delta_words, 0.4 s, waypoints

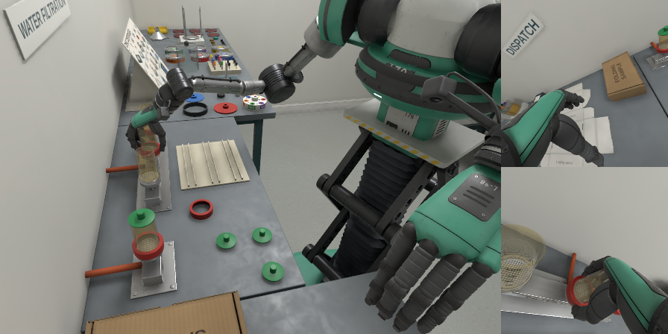R -274 497 749, -1 100 8, -100 -2 4, 54, tips 14 12 124, 21 81 126, 4 81 125, -12 75 122, -28 77 109. L 191 298 208, -1 100 -1, 82 1 57, 96, tips 15 12 123, 21 -106 124, 4 -106 125, -13 -107 122, -28 -104 102. Camera 585, 2 60 80, 100 -3 0

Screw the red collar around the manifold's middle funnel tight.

R left 4 up 1 near 1 cw 52 close 15t503515499i499491499m500495499r500500500l500500500 L down 1 near 1 tipaway 0
